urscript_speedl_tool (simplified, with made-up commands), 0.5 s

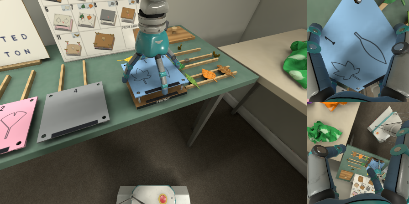R 401 -170 168, 0 100 0, -100 0 0, 66, tips 0 -40 120, 94 0 110, 0 39 120, -94 0 110. L -3 232 305, 0 100 0, 92 0 38, 126, tips 0 84 116, 84 0 116, 0 -85 116, -85 0 115. Base. Head 0 50. Camera 1074, 0 77 64, 100 0 0

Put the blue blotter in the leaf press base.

right: speedl(in_tool([0.000, 0.000, 0.000, 0.00, 0.00, 0.00]), a=5)
right: rq_move(122)
right: set_thumb([0.000, 0.000, 0.000])
right: set_index([0.000, 0.000, 0.000])
right: set_middle([0.000, 0.000, 0.000])
right: set_ring([0.000, 0.000, 0.000])
left: speedl(in_tool([0.001, 0.000, 0.026, 0.00, 0.00, 0.00]), a=5)
left: rq_move(0)
left: set_thumb([0.000, 0.000, 0.000])
left: set_index([0.000, 0.000, 0.000])
left: set_middle([0.000, 0.000, 0.000])
left: set_ring([0.000, 0.000, 0.000])
set_base([0.000, 0.000, 0.000])
set_head([0.00, 0.00])
